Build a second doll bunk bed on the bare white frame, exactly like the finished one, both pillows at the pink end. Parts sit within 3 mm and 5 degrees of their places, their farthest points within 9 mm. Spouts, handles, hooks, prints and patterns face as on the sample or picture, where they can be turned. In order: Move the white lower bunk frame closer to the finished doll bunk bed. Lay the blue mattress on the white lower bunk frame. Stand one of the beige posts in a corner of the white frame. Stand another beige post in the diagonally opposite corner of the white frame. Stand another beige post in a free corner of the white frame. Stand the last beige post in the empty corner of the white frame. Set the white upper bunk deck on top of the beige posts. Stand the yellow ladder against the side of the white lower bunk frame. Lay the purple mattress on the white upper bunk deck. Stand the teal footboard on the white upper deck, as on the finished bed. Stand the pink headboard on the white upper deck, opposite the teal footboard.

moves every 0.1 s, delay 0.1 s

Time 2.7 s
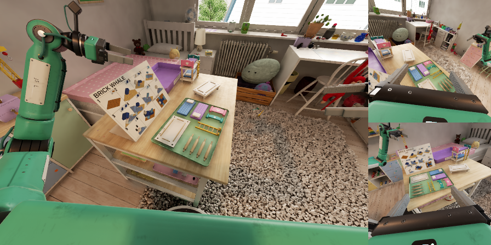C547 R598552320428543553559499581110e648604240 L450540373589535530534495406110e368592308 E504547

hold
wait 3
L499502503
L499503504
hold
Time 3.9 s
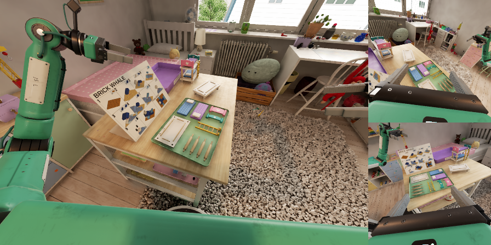C547 R598552320427543553559499581110e647604241 L449541373589535530534495406110e367593307 E504547

B504508539
R497500503 B504510551
B505512561
B506514568
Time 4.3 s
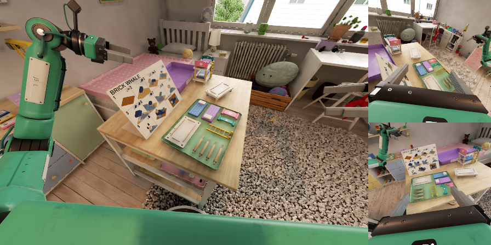C547 R598552320427543553559499581110e647604244 L449541373589535530534495406110e365593305 E504547

L499501501 B506515573
B506514575
B507514572
B507513567
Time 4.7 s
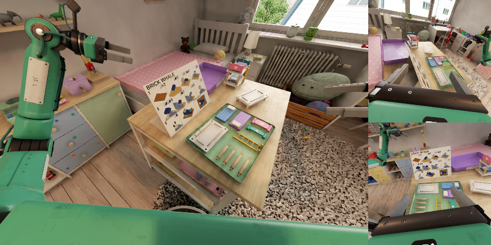C547 R598552319428544553559499581110e649604241 L450542372589535530534494406110e367592302 E504547

B505512560
B503510550
B503507538
B502505525
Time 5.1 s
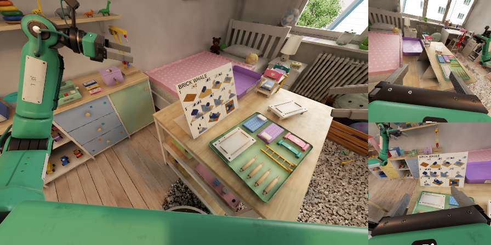C547 R600551317427543553559499581110e649605239 L451540370589535531534495406110e369591304 E504547

hold
hold
hold
hold
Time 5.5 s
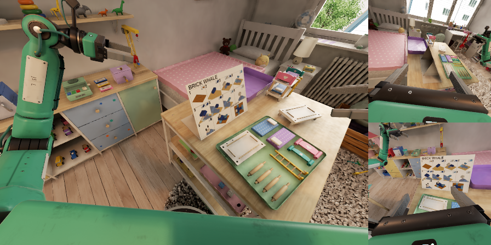C547 R600551317428543553559499581110e649605237 L452540370589535530534495406110e370591306 E504547

hold
hold
hold
hold
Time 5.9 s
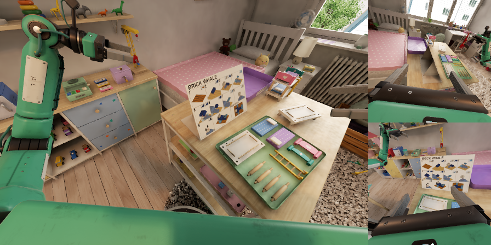C547 R600551318428544553559499581110e650605237 L451540371589535530534495406110e370591306 E504547

E492498
E469492
E437483
E404473
E380467
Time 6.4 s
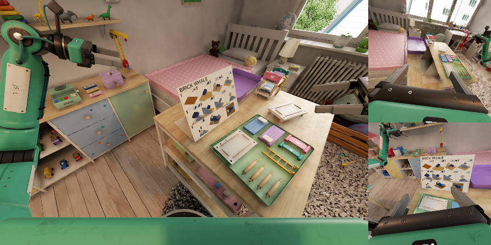C545 R585552332420544542546499589110e646606260 L430541361583535544548495413110e359592284 E495545

E370464
E378467
E401473
E436482
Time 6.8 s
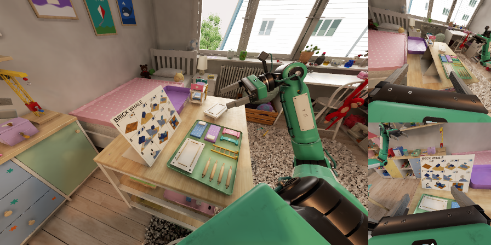C536 R513556362410544491489499599110e604609335 L367545301545535582588495454110e351596198 E462536

hold
hold
hold
hold
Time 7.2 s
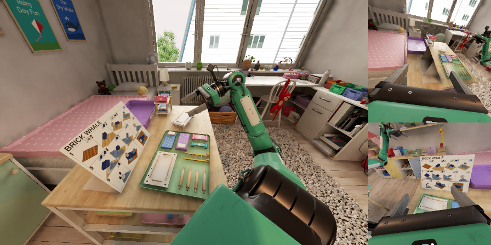C534 R498557362412544481478499598110e591610346 L360545286536535587593495464110e355597182 E455534

hold
hold
R500506508503500498500
R500512517506499495500
R500519529511499490500
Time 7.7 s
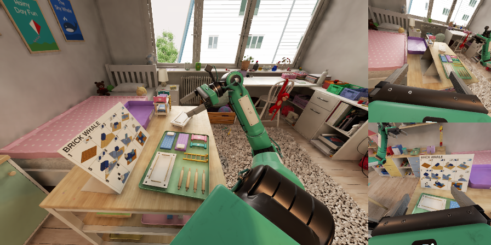C534 R497560367415549483477494597110e592608347 L360545286535535587593495464110e355597182 E455534

R499525539516498486500
R500529546519497484500
R500531549520497483486
R500532550520497482500
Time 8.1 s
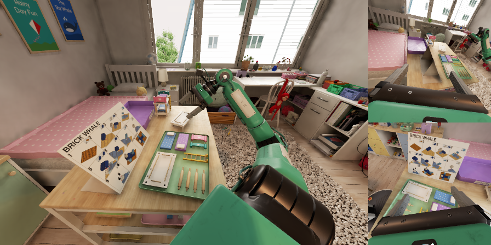C534 R497570383427569494470476592101e596595351 L360546286535535587593495464110e355597182 E455534

R500531551519496481500e507453511
R501531550519496481500e493470514
R501531551519495481500e480492516
R500531550517495480500e471504518
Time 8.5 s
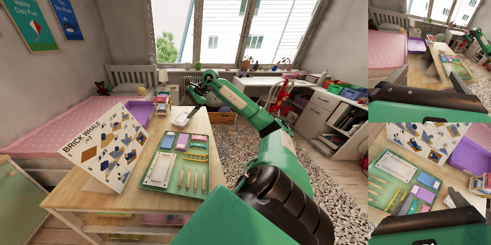C534 R497583404449585512455462581096e593584357 L360546286535535587593495464110e355597182 E455534

R500531550517495479500e469507517
R500531549516494479500
R500530549516494479500
R500530549515494479500
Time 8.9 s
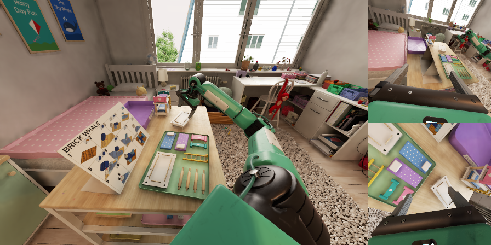C534 R498595425475592529437462567096e580587363 L360546286535535587593495464110e355597181 E455534

R499529549514494478500
R499529549514494478500
R498529548513494478500
R499529547512494477500
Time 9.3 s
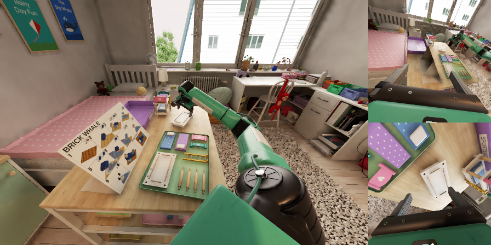C534 R498609448505588548419476553096e568589368 L360546285535535587593495464110e355597181 E455534

R498528547512494477500
R498527545511495478500
R498525541510495480500e471496507
R498519531507496485500e480490506
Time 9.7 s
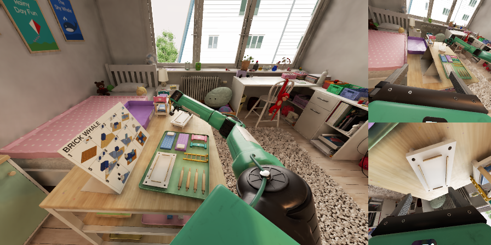C534 R498618464525576560411494545096e553590371 L360546285535535587593495464110e355597181 E455534

R498512521505498490500e487488505
R498506511e495493502
hold
R499502502
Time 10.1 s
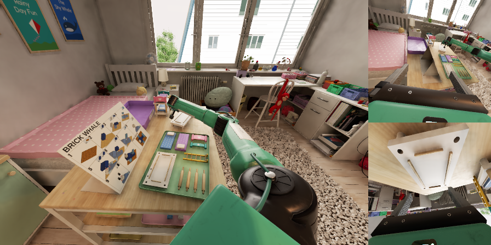C534 R498621469531571563410500544096e549587372 L360545285535535587593495464110e355597181 E455534

hold
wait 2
R499503502
R499505503
hold
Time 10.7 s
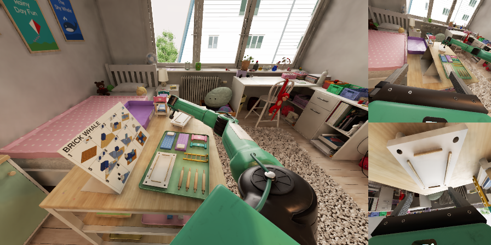C534 R497621469531571563410500544096e549587372 L360546285535535587593495464110e355597181 E455534

hold
hold
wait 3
R496505503
R493508505500499500500e496496502
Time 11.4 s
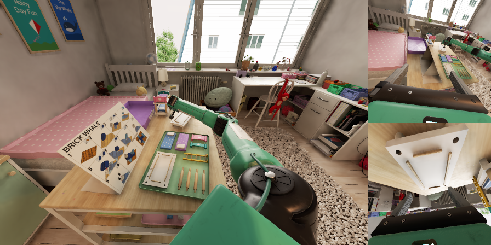C534 R497622469531571563410500544096e548587372 L360546285535535587593495464110e355597181 E455534

R492514507e495494502
R494518508
R497520507
R500519506
